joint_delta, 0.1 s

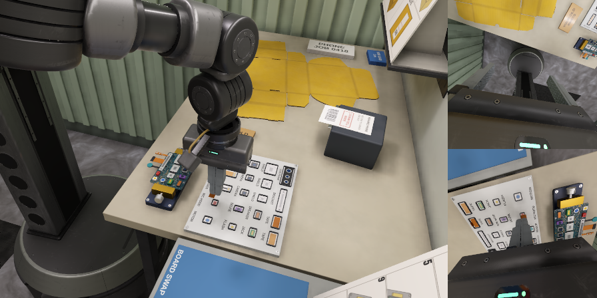R joints 96 33 -115 93 -68 4 65, 545 -272 52, -1 1 -100, -100 8 1, 0. L joints 127 23 -93 133 -74 33 -156, 362 136 308, 0 0 -100, 0 -100 0, 110. Torso joints 717. Base. Camera 637 -710 530, -14 75 -65, 98 21 4

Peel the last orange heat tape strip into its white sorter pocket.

R488467483341511551387500 L500500500499500500499500 B500500500
